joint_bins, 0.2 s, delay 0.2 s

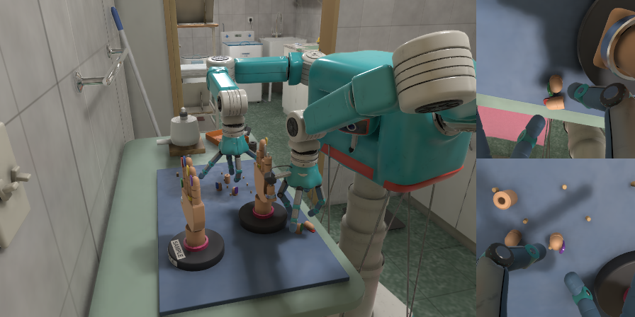R joints 85 42 -77 106 88 -84 -3, 422 -109 78, 0 0 -100, 11 99 0, 30, tips 0 -21 123, 96 0 108, 0 22 123, -96 0 109. L joints 108 47 -105 123 -83 60 48, 353 127 77, 0 1 -100, 72 -69 0, 35, tips 0 24 123, 96 0 109, 0 -24 123, -92 0 113. Torso joints 391. Base. Camera 767 699 526, -37 -83 -41, -91 41 -1

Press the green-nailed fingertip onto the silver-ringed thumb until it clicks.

128 128 128 128 128 128 128 59 128 128 128 128 128 128 128 128 128 128 128 128 121 123 124 125 118 124 132 43 128 126 128 128 128 128 128 129 128 128 128 128 128 128 128 128
